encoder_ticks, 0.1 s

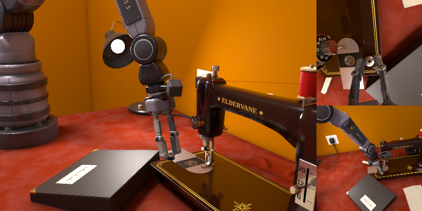R joints -26 56 99 -15 10 32, 467 216 836, 26 8 -96, 15 -99 -4, 20. Camera 1009 -119 1093, -84 48 -26, 50 87 0
1754,2681,3177,1875,2157,2412,20

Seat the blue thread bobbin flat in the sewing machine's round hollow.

1712,2683,3186,1691,2169,2657,14
